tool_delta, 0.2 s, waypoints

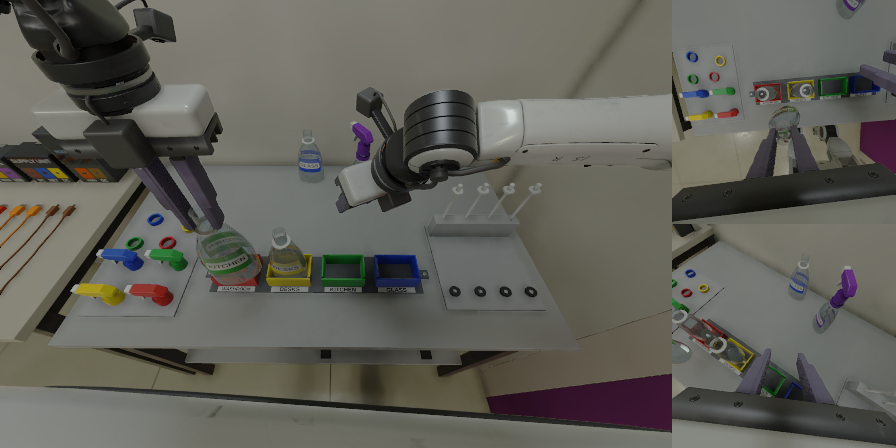R 36 350 330, -23 85 47, 90 0 43, 47. L -185 264 216, 0 100 0, 100 0 5, 25. Base. Head 3 52. Camera 1323, 0 79 62, 100 0 0

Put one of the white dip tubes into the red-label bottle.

R494552496498501504484 L511541469500500507495 B500500500 E499500
